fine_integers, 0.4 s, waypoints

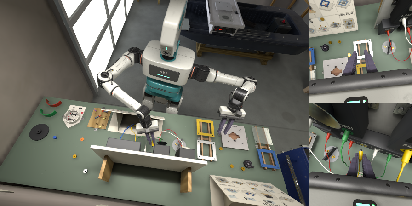R 534 61 143, 27 34 -90, 40 -89 -22, 13. L 372 448 268, 41 7 -91, 19 -98 1, 25. Base. Camera 837 113 1112, -52 -11 -85, -30 95 6
53407,6130,14283,-27537,-5334,-4946,1323,37229,44775,26774,-30212,-2867,-6661,2488,0,0,0

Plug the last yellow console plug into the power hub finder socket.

54312,7891,8283,-28114,-2258,-4326,29,37290,44772,26872,-30217,-2869,-6672,2565,-1,1,0
